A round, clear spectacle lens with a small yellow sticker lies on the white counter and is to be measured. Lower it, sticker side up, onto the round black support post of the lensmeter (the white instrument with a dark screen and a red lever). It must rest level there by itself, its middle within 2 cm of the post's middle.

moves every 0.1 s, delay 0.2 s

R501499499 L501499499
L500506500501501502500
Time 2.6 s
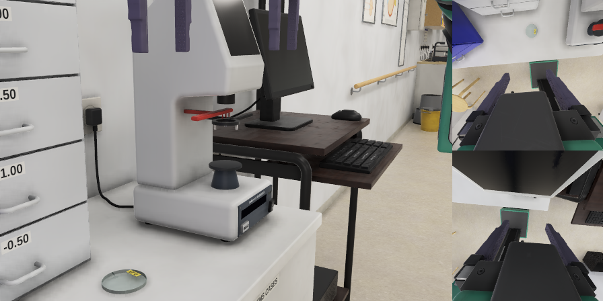C512 R527502479500600500546500589080e596455497 L481502403500600500545500589080e519456340

L498517502503501505500
R501500500 L496529504506502508500
L493538506508504511500
L492544507510505513500e499521477
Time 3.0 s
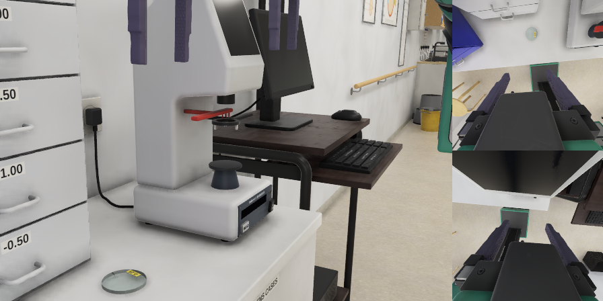C512 R527502479500600500545500589080e596455497 L480509404494600504547499588080e519459336

L492548508511505515500e498529476
L492550510511505515500e495540476
L491551510511505515500e495545479
L490550510512505516500e499543482
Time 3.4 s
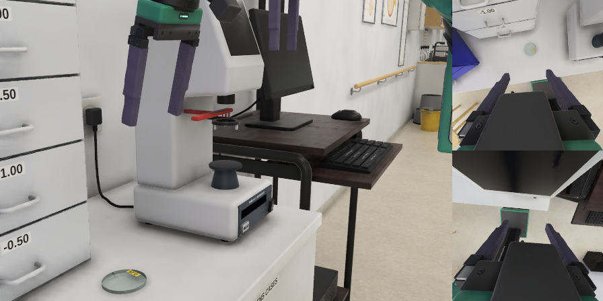C512 R527502479500600500546500589080e596455497 L477527407477596517553498585080e518467328

L490549511512505516500e501542485
L490548511512505516500e502540489
Re499501500 L489548511511505516500e501536495
L488548512511505516500e500532501
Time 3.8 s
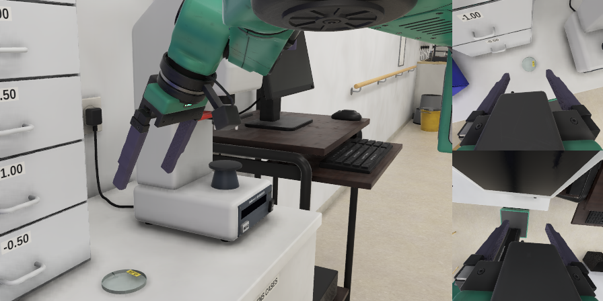C512 R527502479500600500545500589080e596455497 L472548412459585534559497580080e517484321

L487548512512505516500
L489545511510505514500
L491540510508505512500
L493531508506503508500
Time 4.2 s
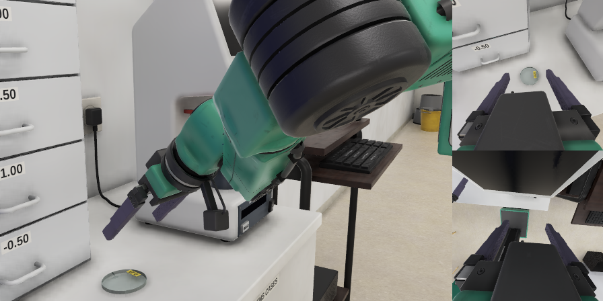C512 R527502479500600500545500589080e596456497 L467568417445567549565499576080e517498321

L495523506
L497513504
L499505501
hold
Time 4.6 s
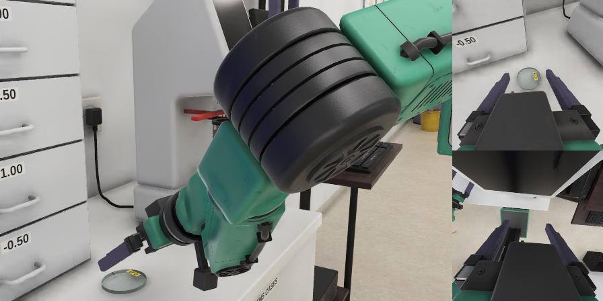C512 R527502479500600500545500589080e596456497 L464580420441559555568500573080e515508326

L500499499
hold
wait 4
L499502502
L496506504
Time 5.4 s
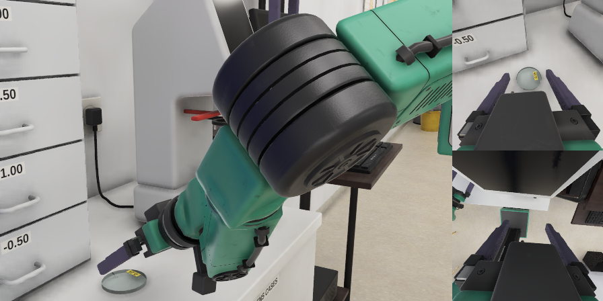C512 R527502479500600500546500589080e596456497 L464581420441559555568500573080e515509327

L495511506
L494514507
L495514506
L497512503
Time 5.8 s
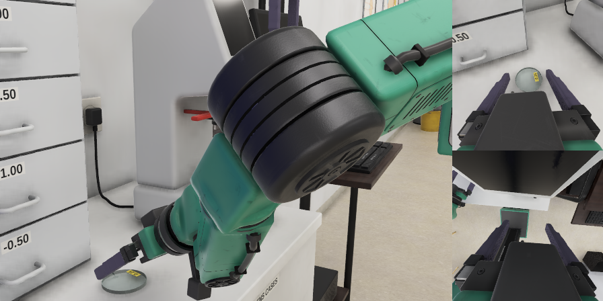C512 R527502479500600500545500589080e596456497 L462585422441559555568500573080e514510329

L499509501
L500505501
hold
hold
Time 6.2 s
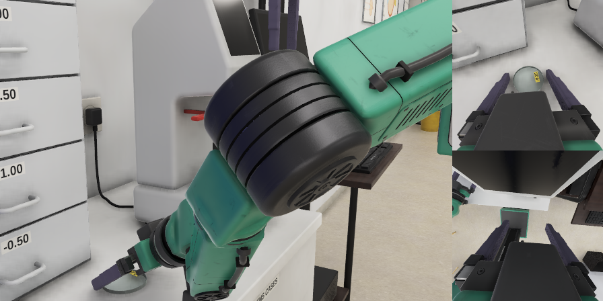C512 R527502479500600500545500589080e596456497 L460590424441559555568500573080e513514332

hold
L501499500500500500483
hold
hold
hold
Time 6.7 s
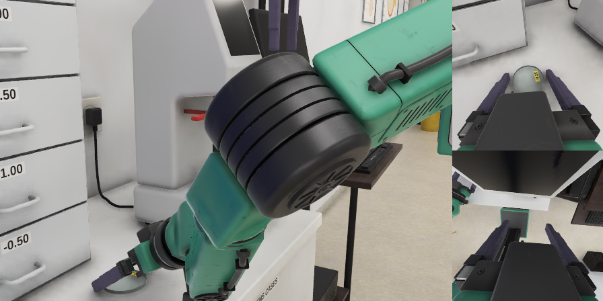C512 R527502479500600500546500589080e596456497 L460590424441559555568500573079e513514333

hold
hold
L501499499500500500490
hold
hold
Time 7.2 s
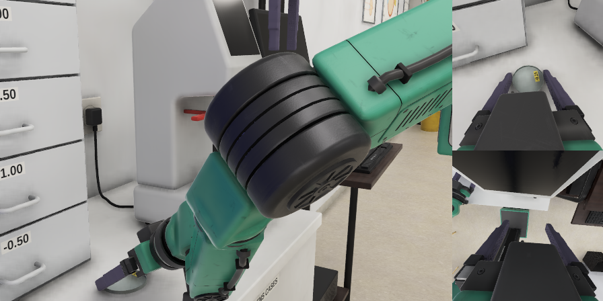C512 R527502479500600500545500589080e596456497 L460590424441559555568500573068e513514333

hold
L501490501
L503480502e497487498
L506470505
L511464510
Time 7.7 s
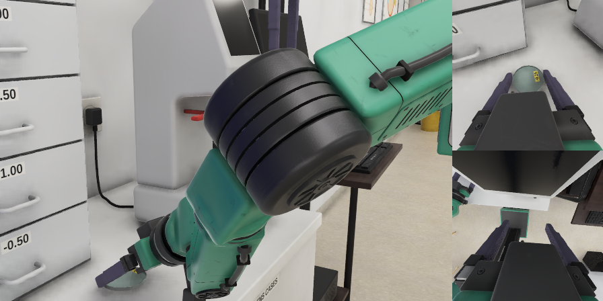C512 R527502479500600500545500589080e596456497 L460588424441559555568500573068e513514332

L518461516500501500500
L524460523500502501500
L528463529e490487515
L530468533500501500500
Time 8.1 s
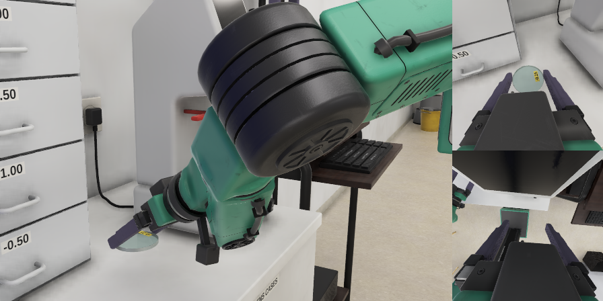C512 R527502479500600500546500589080e596455497 L466573429441559556569500573068e512507331

L531472535500502500500
L532476538
L531479540500502500500e489498540
L531483542e490496545
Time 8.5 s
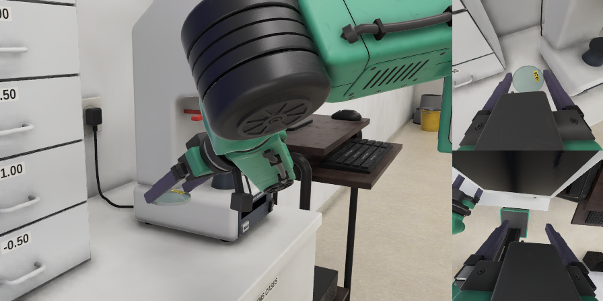C512 R527502479500600500546500589080e596455497 L478560444443559557570500571068e507502338

L529486544500502500500e493496547
L528490546e498501550
L525493547501502500500e503503551
L522497547e507504549
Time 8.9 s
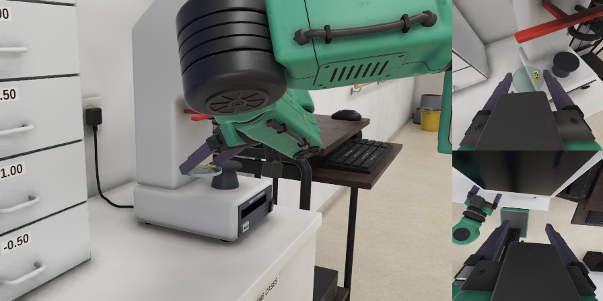C512 R527502479500600500545500589080e596455497 L490553462444559558572500569068e503501356

L515500541e509504542
L510502534e510505533
L505503525e509505524
L502503516e506503514
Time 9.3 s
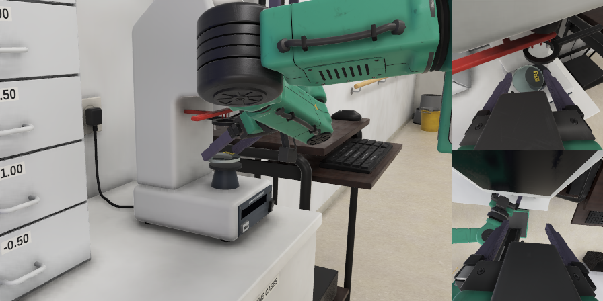C512 R527502480500600500546500589080e596455497 L498553481444559559573500569068e505502377

L501502507
L500500501
hold
hold
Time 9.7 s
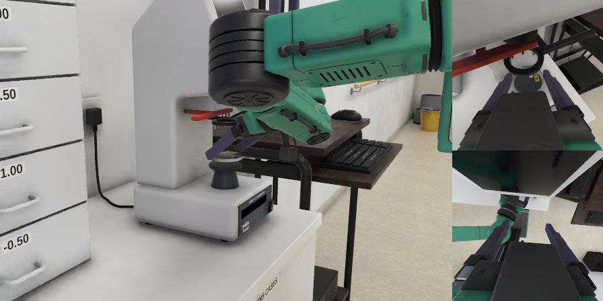C512 R527502480500600500546500589080e596455497 L499554488445559559573500568068e508504384

hold
hold
L500499498
hold
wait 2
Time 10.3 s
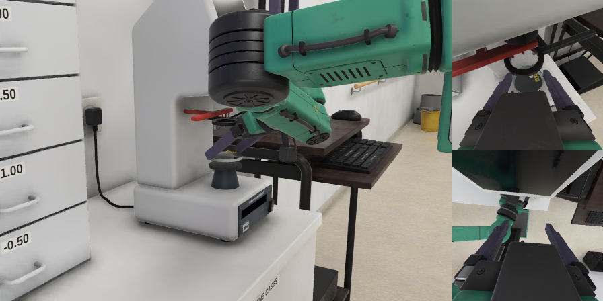C512 R527502480500600500546500589080e596455497 L499554488445559559573500568068e508504384

L501502499
L501505499
L501506499
L500505498
L500504498
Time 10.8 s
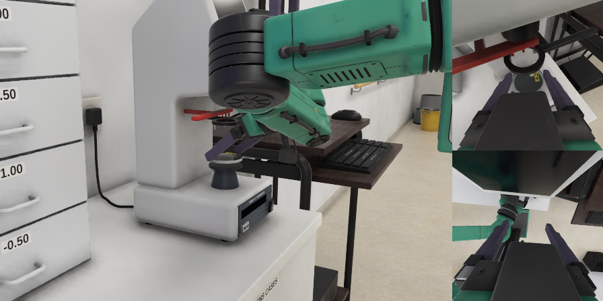C512 R527502480500600500545500589080e596455497 L499555488445559559573500568068e508504384

L500502499
hold
hold
L501500499500500500512
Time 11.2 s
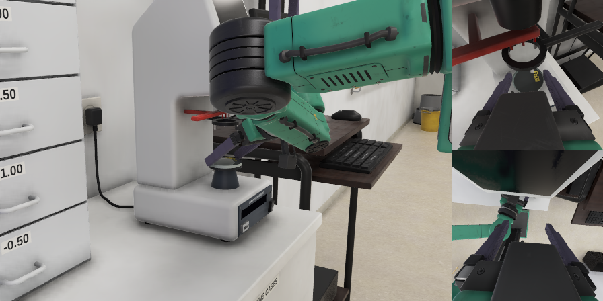C512 R527502480500600500545500589080e596455497 L499557487445559559573500568068e508506384

hold
hold
hold
L503498496
L508498490
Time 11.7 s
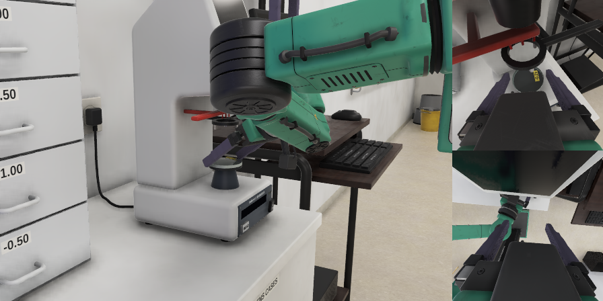C512 R527502480500600500546500589080e596455497 L499558487445559559573500568080e509506384

L515497482
L521497474e495499487
L524496468e494498484
L524496464e495500483
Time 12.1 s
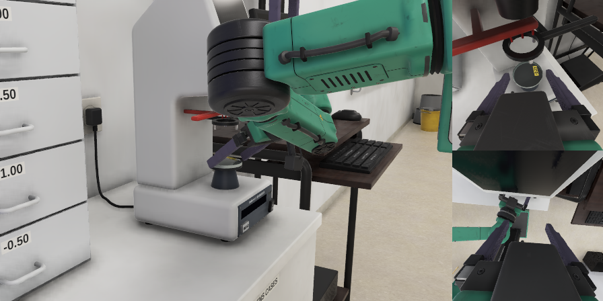C512 R527502480500600500545500589080e596455497 L502557484445559559573500568080e508506382

L521498467e496502484
L515499474e497501487
L509499483
L504499492
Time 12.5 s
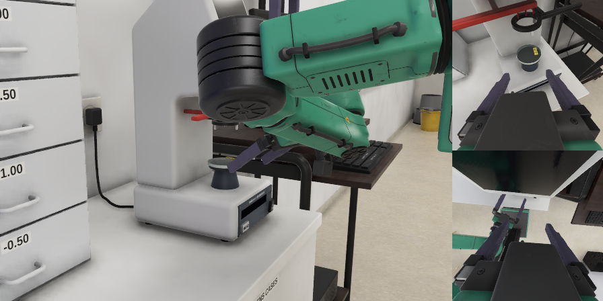C512 R527502479500600500545500589080e596455497 L512556470445559559573500568080e506506375

L501500497
R501499499
hold
hold
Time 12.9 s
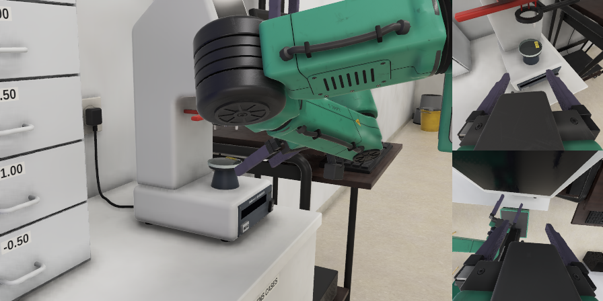C512 R527502480500600500546500589080e596455497 L514556466445559559573500568080e505506372

hold
hold
hold
hold
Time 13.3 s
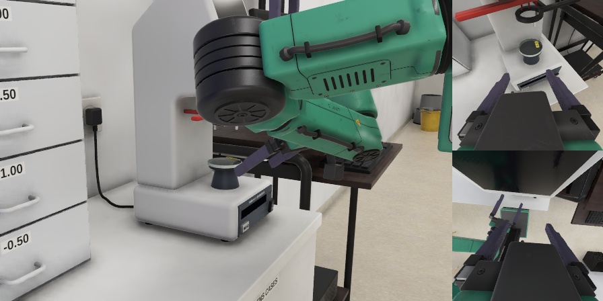C512 R527502479500600500545500589080e596455497 L514556466445559559573500568080e505506372

hold
hold
hold
hold
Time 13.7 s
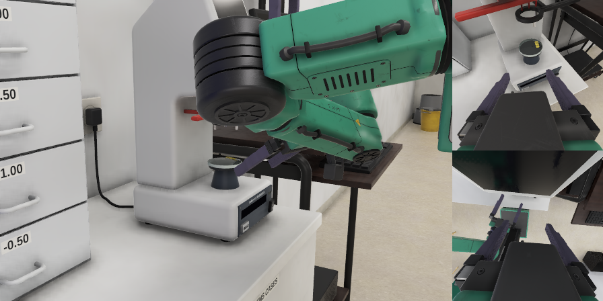C512 R527502480500600500545500589080e596455497 L514556466445559559573500568080e505506372

done
